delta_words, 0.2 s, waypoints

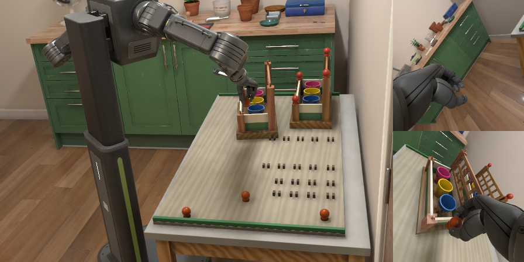R 121 721 1769, -3 100 0, 70 2 72, 21, tips 13 23 104, 20 56 105, 5 56 105, -8 36 47, -18 35 43. L -404 661 2311, -2 100 2, -53 1 -85, 16, tips 12 -25 105, 20 -53 106, 5 -54 105, -8 -34 56, -18 -33 50. Base. Camera 910, -4 43 90, 99 10 0

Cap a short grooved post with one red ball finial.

R left 25 down 26 away 33 ccw 8 close 14t502521493i498489497m500489496r500499501l501499501 L right 0 tipaway 0 open 1t500500500i500500500m499500500r500500500l500500500 B500500500
